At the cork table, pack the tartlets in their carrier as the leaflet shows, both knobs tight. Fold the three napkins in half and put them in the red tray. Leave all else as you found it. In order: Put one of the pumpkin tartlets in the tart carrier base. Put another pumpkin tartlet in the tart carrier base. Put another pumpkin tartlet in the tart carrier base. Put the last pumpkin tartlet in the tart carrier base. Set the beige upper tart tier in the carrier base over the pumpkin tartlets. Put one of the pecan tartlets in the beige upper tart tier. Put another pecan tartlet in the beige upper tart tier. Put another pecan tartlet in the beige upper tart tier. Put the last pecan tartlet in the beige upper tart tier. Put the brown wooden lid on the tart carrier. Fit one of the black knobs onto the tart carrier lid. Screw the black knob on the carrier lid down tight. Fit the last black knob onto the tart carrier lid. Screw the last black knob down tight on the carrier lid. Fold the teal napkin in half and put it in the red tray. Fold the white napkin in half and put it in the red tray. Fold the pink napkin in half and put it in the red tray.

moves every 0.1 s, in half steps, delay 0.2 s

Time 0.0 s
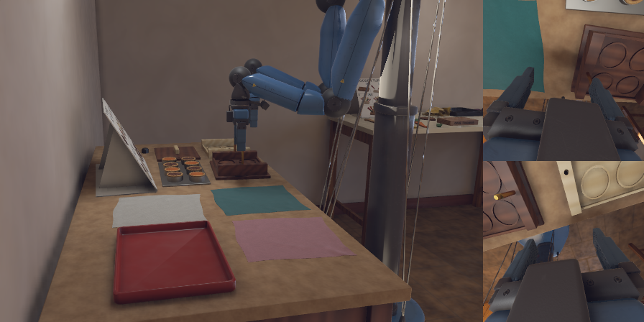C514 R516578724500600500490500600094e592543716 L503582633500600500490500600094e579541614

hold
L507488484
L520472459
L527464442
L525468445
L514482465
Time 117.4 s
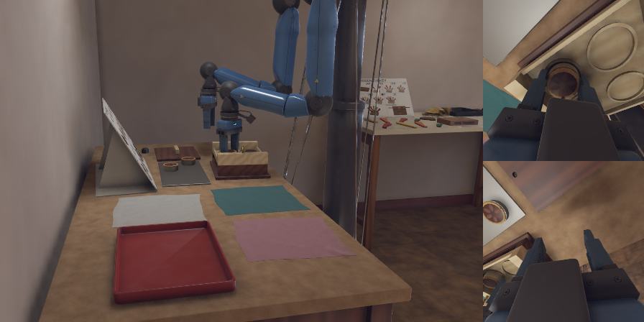C514 R470582731500600500516500599066e546543745 L494596663500600500559500581052e569543637

L502500500500500500512
hold
hold
hold
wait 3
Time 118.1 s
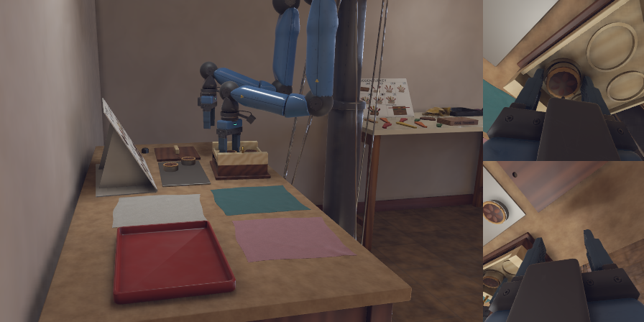C514 R470581731500600500516500599066e546543745 L494596663500600500559500581064e569543637

hold
R494500488500504500500 L500486500
R488502474500508500500 L500470500
R480504458500514500500 L498456500
R474504446500518500500 L498446496
R468504436498522500500 L500446476
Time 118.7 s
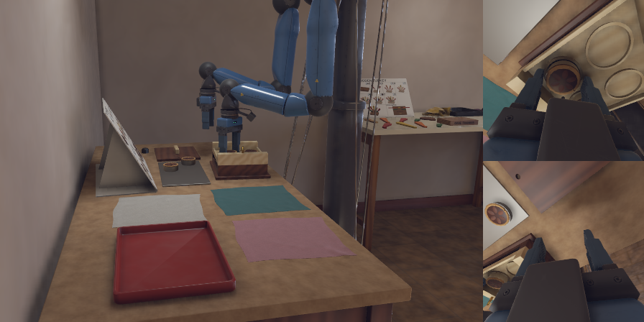C514 R469582728500600500519500598066e545543744 L494593663500600500559500581064e569543637

R465506432498524500500 L502454456500498498500
R463506428500524500500 L502474438500490498500
R463506428500522502500 L501490428498480500500
R465506428498522502500 L503498422498476500500
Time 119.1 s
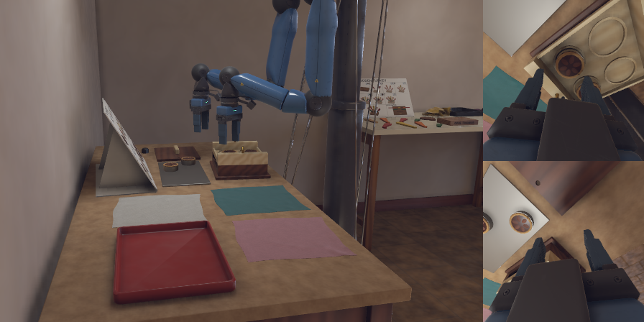C514 R462583715500600500535500594066e536542741 L494582658500600500559500581064e569543638

R467510432498524500500 L503500422500476500500
R474530444498524500500 L503500424500476500500
R482552458498520500500 L501500424498476500500
R492562474500512500500 L501498430498478500500
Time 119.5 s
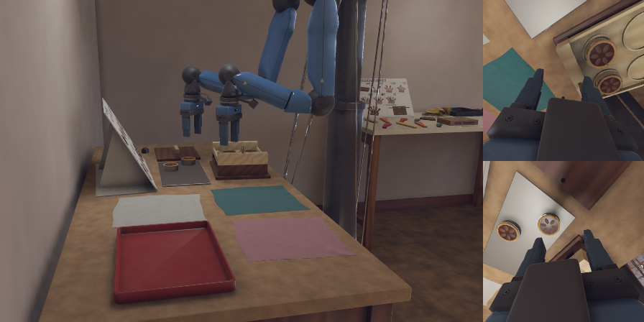C514 R455585699500600500551500586066e526539734 L494581641500600501545499589064e571543639

R500560488 L502498438498482500500
R502548494 L502500452498486500500
R502534496 L502500466498488500500
R500518498 L500498482
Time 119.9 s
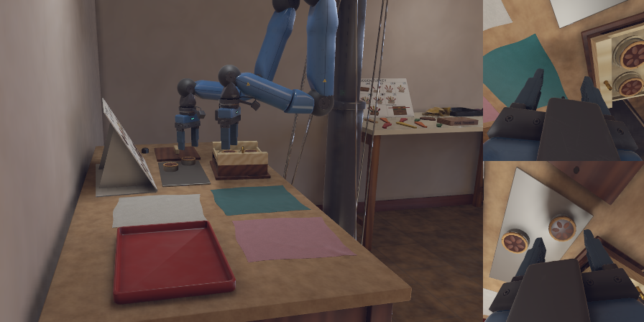C514 R452596693500600501559499580066e522538731 L495581627500600501531499595064e571543640

hold
hold
hold
hold
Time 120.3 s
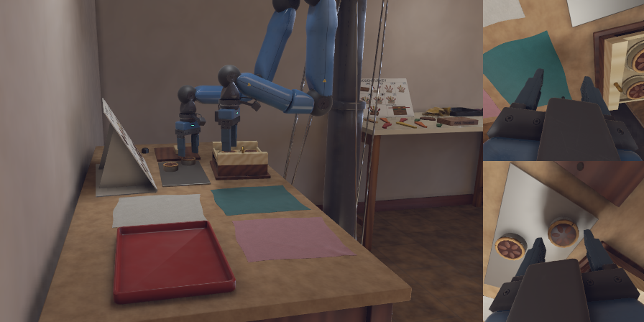C514 R452602692500600500559500581066e522538730 L495580621500600500524500597064e569543640

R502508500
R502518500 L502500500
R500526500
R498528500
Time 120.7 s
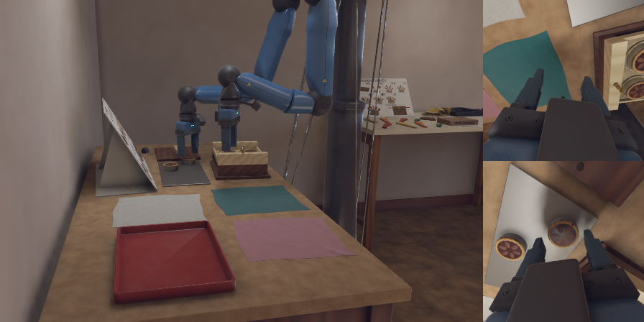C514 R453603692500600500559500581066e522538731 L495580621500600500524500597064e570543640

R500526500
R500520500498500500500
R500510500
hold
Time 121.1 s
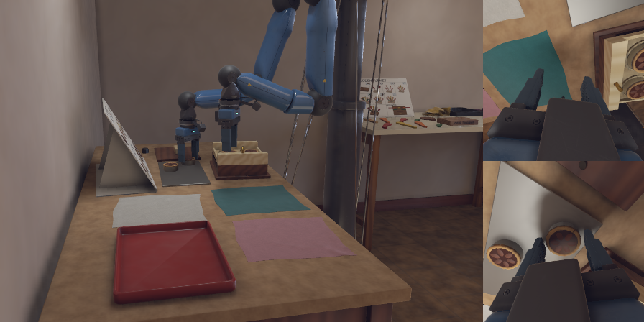C514 R452609692500600500559500581066e522538730 L495581621500600500524500597064e570543640

hold
R502500500500500500497
R502500500500500500496
R500500500
hold
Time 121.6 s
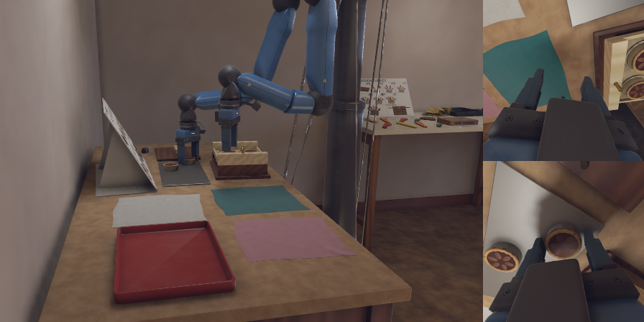C514 R453610692500600499559500581066e521538730 L495581621500600500524500597064e570543640

R500498500500500500497
hold
R500500500500500500497
hold
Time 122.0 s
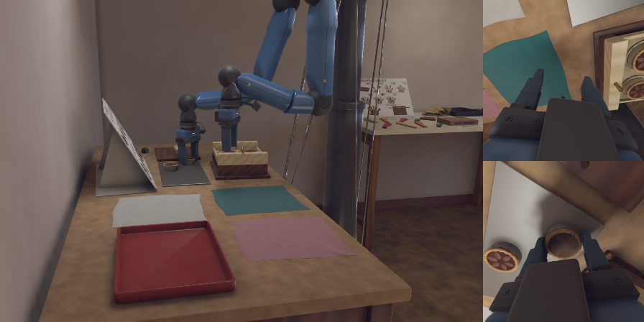C514 R453610692500600499559500581059e521538730 L495581621500600500524500597064e570543640

R500500500500500500497
hold
hold
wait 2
R500500500500500500497
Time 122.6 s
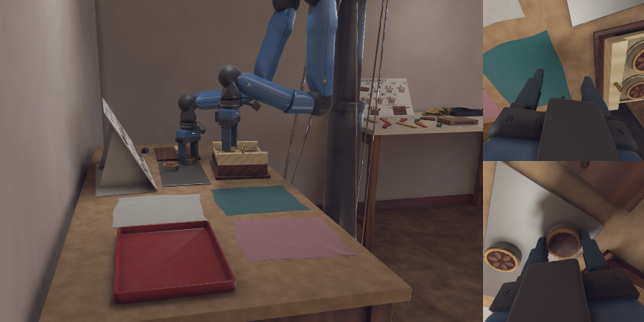C514 R453610692500600499559500581055e521538730 L495581621500600500524500597064e570543640

hold
hold
hold
hold
hold
hold
R500500500500500500497
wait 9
R500496500
R500494500
R500488500
R500484500
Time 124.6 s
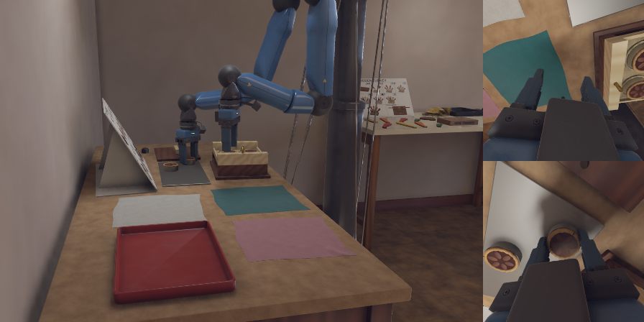C514 R453610692500600499559500581052e521538730 L495581621500600500524500597064e570543640

R502480500
R502476500
R500472500
R498470500
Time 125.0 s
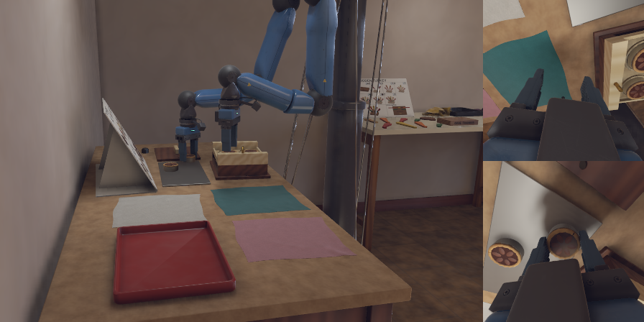C514 R453607692500600499559500581052e522538730 L495581621500600500524500597064e570543640

R500466500
R500462500
R500456500
R502454500
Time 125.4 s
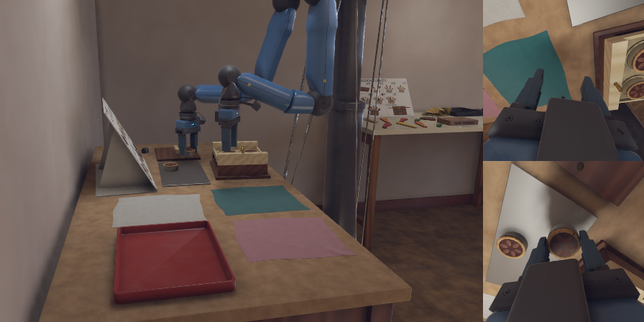C514 R453600692500600499559500581052e523538731 L495581621500600500524500597064e570543640

R510454498
R520458492
R534472486502500500500
R546488484
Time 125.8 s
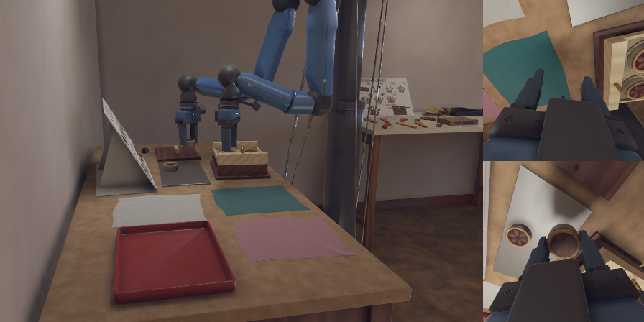C514 R453591692500600499559501581052e523538731 L495581621500600500524500597064e570543640

R550496482
R550498480
R550500482
R550500482
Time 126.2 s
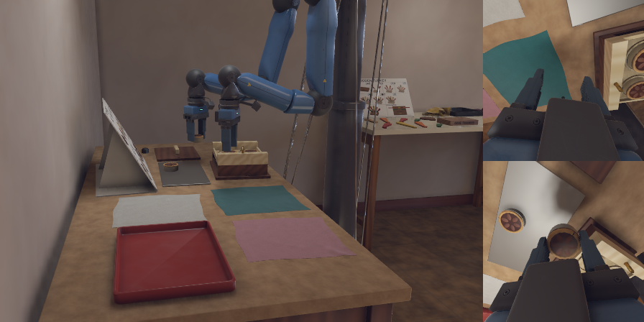C514 R462587688500600500559500581052e528540732 L495581621500600500524500597064e570543640

R550500482
R552500484
R552500488
R554500494
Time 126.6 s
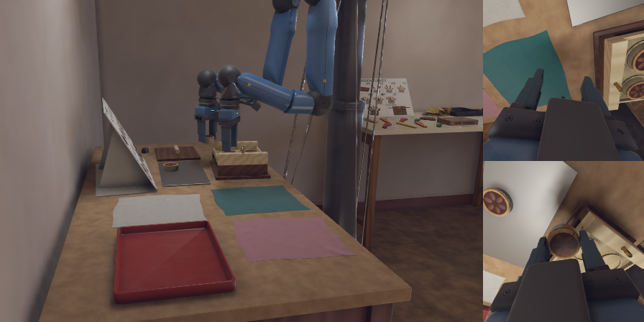C514 R473587684500600500559500581052e535541734 L495581621500600500524500597064e570543640

R552500500
R552500506
R554500508
R554500508
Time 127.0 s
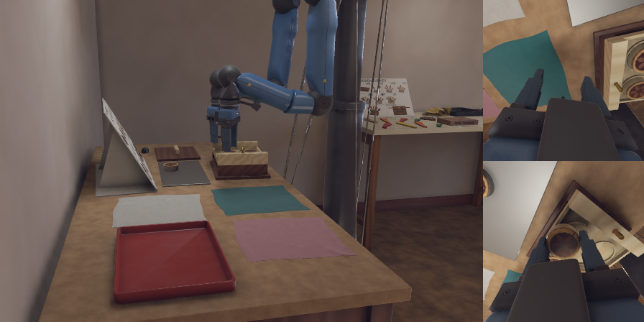C514 R485587683500600500559500581052e541543738 L495581621500600500524500597064e570543640

R554500508500500500500
R552500508
R550500508
R548502506
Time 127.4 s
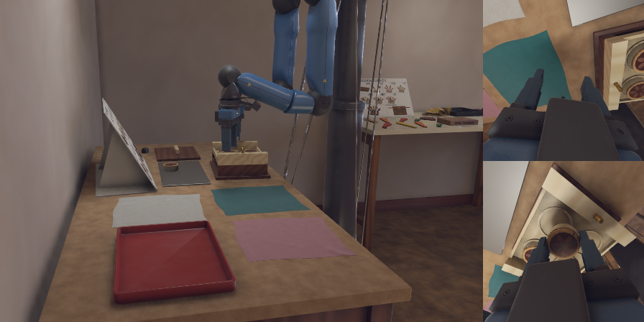C514 R497587684499600500559500581052e548543744 L495581621500600500524500597064e570543640

R542506506
R534510504
R524516504
R514520502
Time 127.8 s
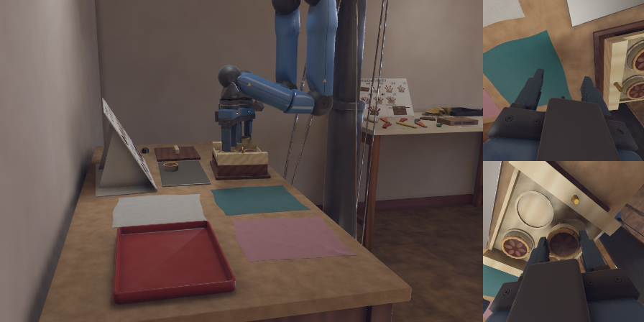C514 R506587685499600500559500581052e552543750 L495581621500600500524500597064e570543640

R508522502
R504520500
R500514500
R500510500
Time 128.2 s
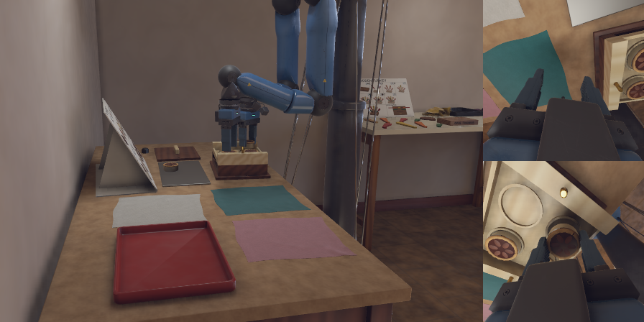C514 R511592686500600500559500581052e554543753 L495581621500600500524500597064e570543640

hold
R500500500
hold
hold
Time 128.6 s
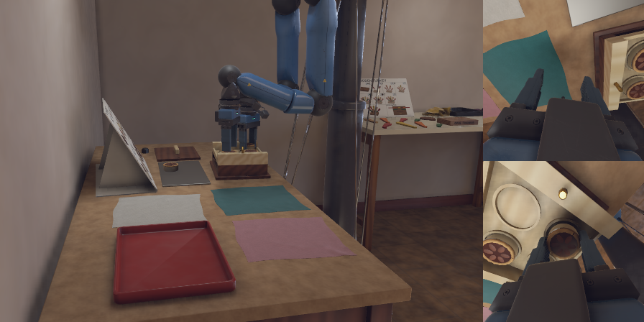C514 R511594686500600500559500581052e554543753 L495581621500600500524500597064e570543640

R500500500
R500504500
R500506500
R500506498
R500506498
R500504500
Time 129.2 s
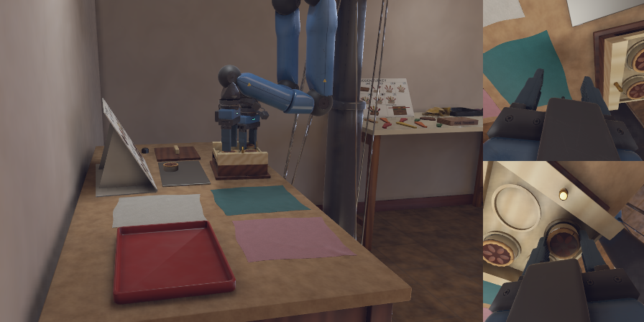C514 R511595686500600500559500581052e554543753 L495581621500600500524500597064e570543640

hold
R500500500
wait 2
R500500500500500500512
hold
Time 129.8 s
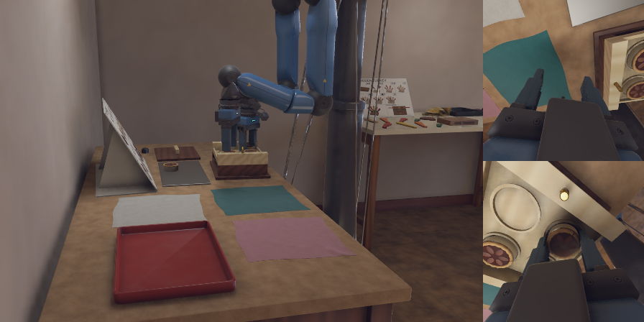C514 R511596686500600500559500581052e554543753 L495581621500600500524500597064e570543640

hold
hold
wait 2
R500486500
R500472500
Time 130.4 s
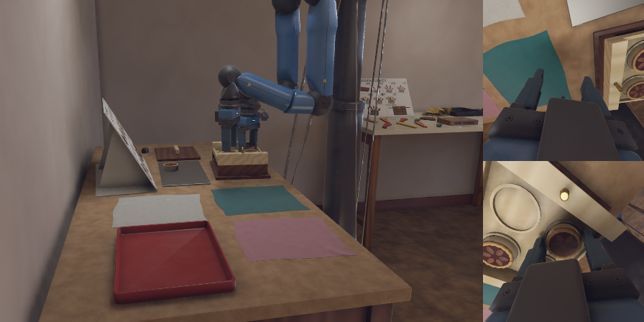C514 R511596686500600500559500581064e554543753 L495581621500600500524500597064e570543640

R498460500
R490454500
R466462496
R442474492
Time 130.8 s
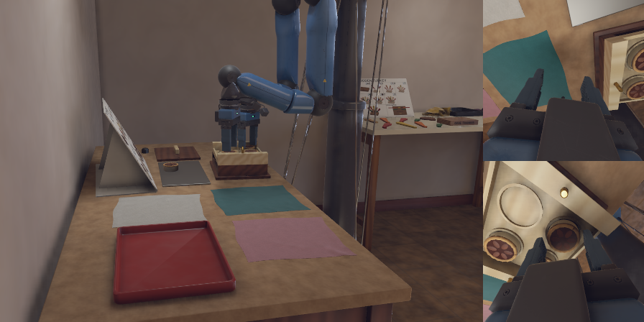C514 R511591686500600500559500581064e554543753 L495581621500600500524500597064e570543640

R424486489
R414496487
R412500487
R412502487500500500500
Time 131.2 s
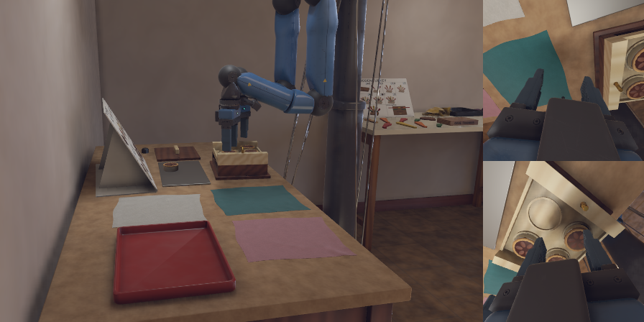C514 R499585685500600500559500581064e549543745 L495581621500600500524500597064e570543640

R414504483
R414506479
R416506475
R416508473
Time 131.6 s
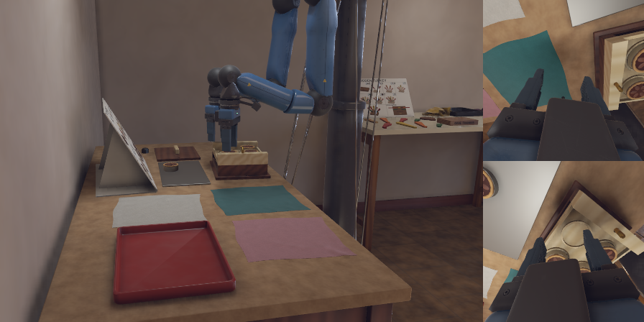C514 R480585681501600500559500581064e537542734 L495581621500600500524500597064e570543640

R416508473
R416508473
R418508473
R418510475
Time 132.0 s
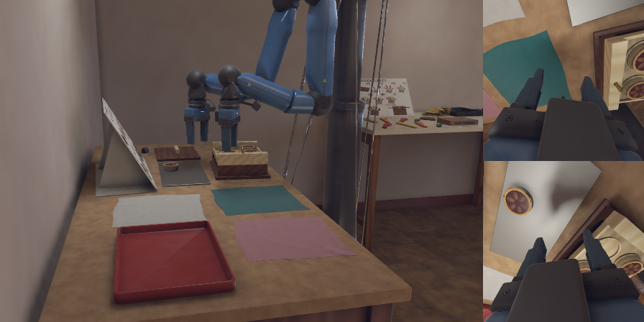C514 R461587675501600500559499581064e523537725 L495581621500600500524500597064e570543640

R428520477
R442532480
R466542488
R488548496
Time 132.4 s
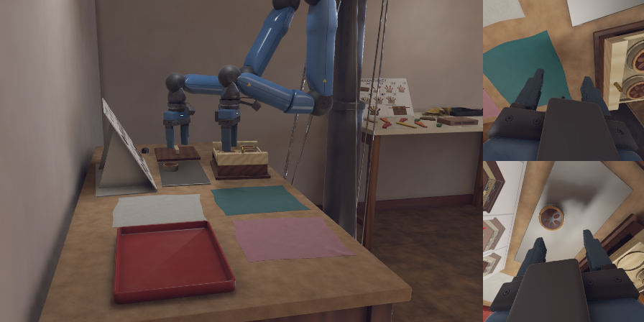C514 R443590670501600500559499581064e508528716 L495581621500600500524500597064e570543640

R500542500
R502530500
R500516498
hold
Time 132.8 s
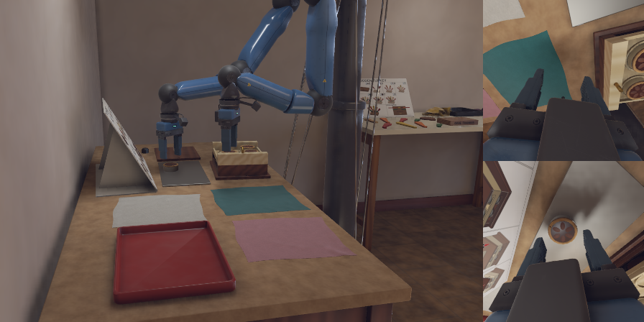C514 R439600668500600500559499581064e502523713 L495581621500600500524500597064e570543640

R500500500
hold
hold
hold
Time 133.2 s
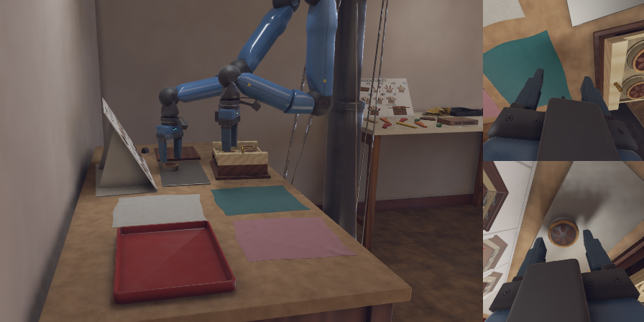C514 R439602668500600500559500581064e502523712 L495581621500600500524500597064e570543640

R500508500
R500518498
R500526498
R500528500
